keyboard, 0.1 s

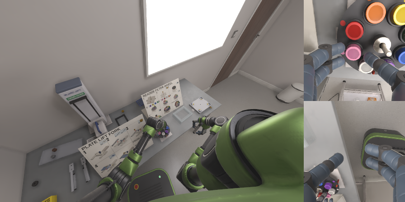R 347 752 341, -15 99 2, 48 9 -87, 32, tips 0 -25 146, 12 24 146, -12 24 146. L 63 812 342, -4 100 -1, 84 3 54, 28, tips 0 23 145, 12 -22 147, -12 -22 146. Base. Camera 1678, 0 77 64, 100 0 0

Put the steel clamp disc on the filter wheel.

L> a2 r14 s8
